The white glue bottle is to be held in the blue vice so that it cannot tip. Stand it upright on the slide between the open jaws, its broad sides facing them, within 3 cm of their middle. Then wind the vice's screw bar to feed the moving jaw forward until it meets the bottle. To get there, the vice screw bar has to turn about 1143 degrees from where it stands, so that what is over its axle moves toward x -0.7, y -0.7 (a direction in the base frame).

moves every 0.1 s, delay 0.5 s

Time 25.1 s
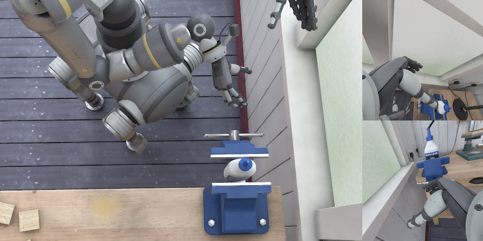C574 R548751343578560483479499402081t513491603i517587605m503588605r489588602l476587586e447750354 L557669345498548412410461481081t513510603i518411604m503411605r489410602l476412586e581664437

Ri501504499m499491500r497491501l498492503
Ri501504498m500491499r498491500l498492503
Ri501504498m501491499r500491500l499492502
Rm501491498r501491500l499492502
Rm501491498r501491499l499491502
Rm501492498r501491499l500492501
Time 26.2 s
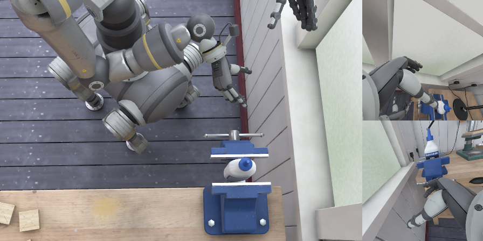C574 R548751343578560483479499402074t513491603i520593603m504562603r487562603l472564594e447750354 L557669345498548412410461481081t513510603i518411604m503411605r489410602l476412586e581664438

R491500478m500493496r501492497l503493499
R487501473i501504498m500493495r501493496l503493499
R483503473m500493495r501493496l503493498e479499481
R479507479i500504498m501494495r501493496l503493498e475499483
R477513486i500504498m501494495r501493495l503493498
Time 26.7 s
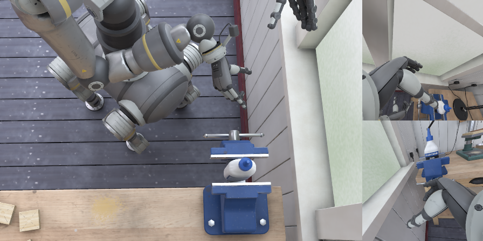C574 R548751341578561483479500402069t513491603i520595602m504550597r489549599l476552595e446750353 L557669345498548412410461481081t513510603i518411604m503411605r489410602l476412586e581664437

R479521493m500494495r501494495l503493497
R483527498i500503498m500495495r502494495
R491534500i500503498m500495495r501494495l502498499e484500501
R500539500i500503497m500495494r501494494l502497498e495501502
R515544498i495504497m500496494r501495494e511502505
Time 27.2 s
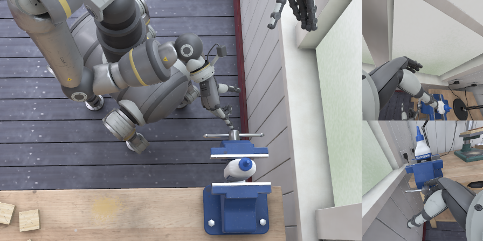C574 R538754329578561483479500402066t513491603i520600599m504539590r490537593l480541592e434749345 L557669345498548412410461481081t513510603i518411604m503411605r489410602l476412586e581665438

R532542497i495504497m500496494r501495494l501499499e528502507
R545527497i494504497m500496494r501495494l501499499e541499506
R550506501i494504497m500497494r500496494l501499499e546496505
R546484502i494503497m500497494r500496494e543493502
R539469501i495503497m500497494r500496493l502499498e536492499
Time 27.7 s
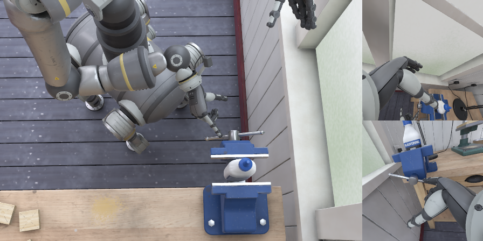C574 R535770329578559481478498402065t513491604i531607594m504531581r492528584l483533589e429750347 L557669345498548412410461481081t513510603i518411604m503411605r489410602l476412586e581665437

R524456500i504503497m500498493r501497493e523493496
R507449500i507503498l502498498e510496493
R487450499i506503498m500500496r500499496l501498498e494499491
R470459496i506503498m500500497r500500497l502498498
R457476495i506503498m500501497r500500497l502499498
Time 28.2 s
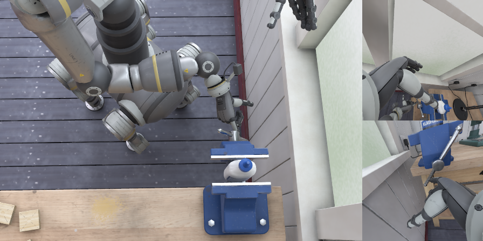C574 R556772328577561482477501403067t513491604i511614587m504526571r493521575l483532587e450748349 L557669345498548412410461481081t513510603i518411604m503411605r489410602l476412586e581665437

R451494495i506504497m500501497r500501497l502499498
R454514495i506508495e454503494
R464531494i506508496m500501498r500501498l501499498e459501496
R483542498i505507495m500501498r500501498e475501501
R500546500i502507494m500501498r500501498l502499498e493502505
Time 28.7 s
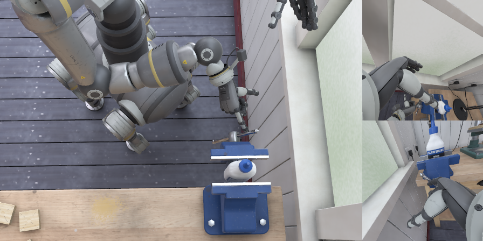C574 R548752329578560485480502402059t513491604i515600598m504525564r493520568l484528584e444749346 L557669345498548412410461481081t513510603i518411604m503411605r489410602l476412586e581664437

R518541500i499507494m500501498r500501498l502499498e513502507
R532532500i499507494m500502498r500501498l502499498e530501508
R542516500i500507493r500501498l501499498e541499507
R546500500m500502498r499501498l501499498e545496505
R541481500i500503496m500502498r499501498l501499498e541494502
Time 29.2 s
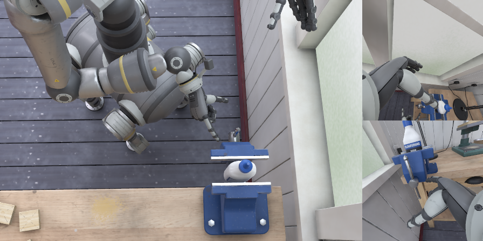C574 R534769327578561483479500402066t513491604i523611591m504527561r493521563l485527581e427750346 L557669345498548412410461481081t513510603i518411604m503411605r489410602l476412586e581665437

R536465501i506497504r500501498l502499498e534492499
R522452500i506495507m500502498r500501498l502499498e521493495
R505445499i506496506r500501498l501499498e507495492
R483449498i506501500m500502498r500501498l501499498e491499489
R466461495m500502498r500502498l501499498
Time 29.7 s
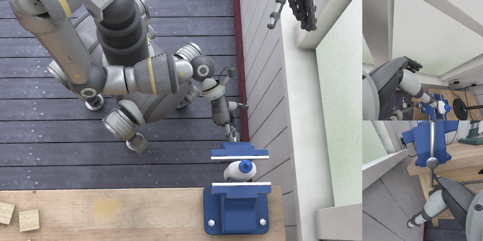C574 R553775327577561482477501403073t513491604i513623577m504530557r493523560l485526578e447749349 L557669345498548412410461481081t513510603i518411604m503411605r489410602l476412586e581665437

R455480494i506507494l501500498
R449497493i506508495r499502498l501500498
R453517493i506508495l501500498e452503493
R461532494i507507496r500502498l501499497e457501496
R477545494e473501502
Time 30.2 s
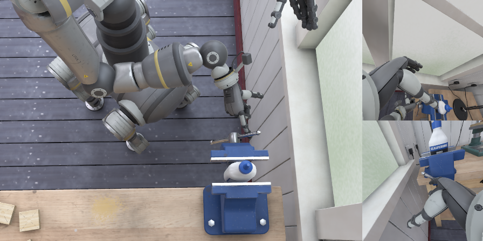C574 R553754328578560485479503402066t513491604i510606593m504533554r493524556l486524576e447748347 L557669345498548412410461481081t513510603i518411604m503411605r489410602l476412586e581665438

R496552495r500502498l501499497e492502506
R516548496i496509495
R533539498i495508494r499502499l501500497
R544521500i495507493r499502499
R550501501i494505495r500502499l501500497
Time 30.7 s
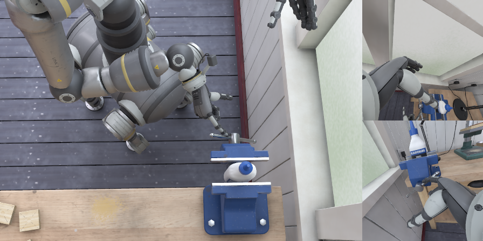C574 R535762326579559483480499402064t513491604i537601595m504534554r493527553l486523573e428749345 L557669345498548412410461481081t513510603i518411604m503411605r489410602l476412586e581665438

R545480501i493498504r500502499l501500497e541492498
R536463501i493498505l501500497e533491494
R520451500i499496506l501500497e519493492
R503445500i506496507l501500497e505495490
R482448497i506494507l501500497
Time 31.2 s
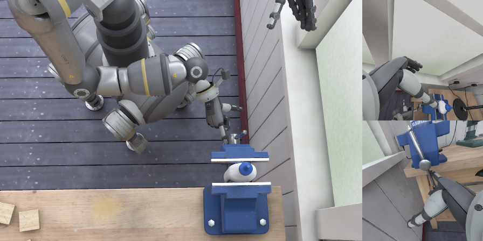C574 R550777325577560481476499403077t513491604i527627571m504534554r492530550l486523569e443750350 L557669345498548412410461481081t513510603i518411604m503411605r489410602l476412586e581665437

R464461494i506502500l501500497
R453483493i507506495l501500497
R450501494i506508495l501500497e453504490
R454520494i507508495l501500497
R463535494i507507495l501500497
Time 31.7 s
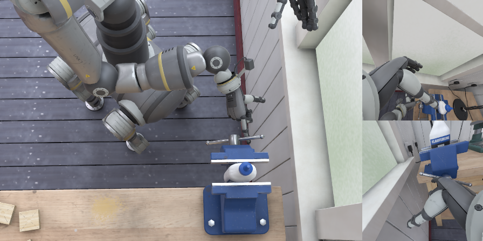C574 R556756326579560484478503403069t513491604i509611590m504534554r492532549l486523565e450748347 L558669345498548412410461481081t513510603i518411604m503411605r489410602l476412586e581664438

R480546495i500507495
R499550495i495507496l501500498e496502505
R517546496i495509494l501501498e515502504
R530535500i494504497l501501498
R537520499i494504497l501501498
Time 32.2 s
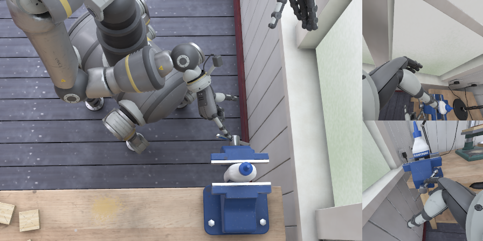C574 R536759325579560484480500402065t513491604i532602597m504534554r492532549l486523561e429749345 L557669345498548412410461481081t513510603i518411604m503411605r489410602l476412586e581664438

R537506500i494503497l500501498
R532496501i493500501l500501498
R527490501i493496506l500501497
R521487501i493495507
R516486501i496494507l501501497
